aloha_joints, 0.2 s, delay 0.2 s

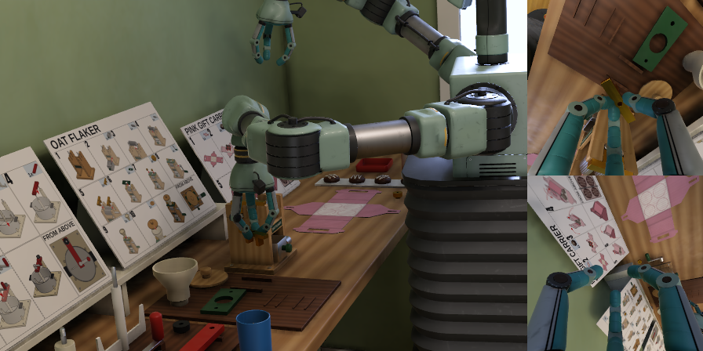R joints 128 36 -99 67 -123 131 48, 573 -299 421, 23 -4 -97, -42 90 -13, 42, tips 0 -29 147, 25 15 147, -25 15 147. L joints 91 37 -88 101 -126 113 83, 506 179 123, 0 0 -100, 55 83 0, 8, tips 0 20 147, 7 -5 145, -5 -5 146. Torso joints 376. Base. Camera 17 1798 670, 27 -93 -25, -96 -25 -9
[1.594, 0.652, -1.534, 1.758, -2.194, 1.972, 1.442, 0.05, 0.000, 0.020, 0.147, 0.007, -0.005, 0.145, -0.005, -0.005, 0.146, 2.232, 0.627, -1.724, 1.171, -2.151, 2.279, 0.834, 0.29, 0.000, -0.029, 0.147, 0.025, 0.015, 0.147, -0.025, 0.015, 0.147, 0.376, 0.000, 0.000, 0.000]

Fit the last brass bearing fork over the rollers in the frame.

[1.752, 0.473, -1.491, 1.619, -2.139, 2.130, 1.566, 0.00, 0.000, 0.008, 0.141, -0.003, 0.002, 0.138, 0.005, 0.005, 0.139, 2.232, 0.628, -1.724, 1.172, -2.151, 2.278, 0.835, 0.29, 0.000, -0.029, 0.147, 0.025, 0.015, 0.147, -0.025, 0.015, 0.147, 0.376, 0.000, 0.000, 0.000]
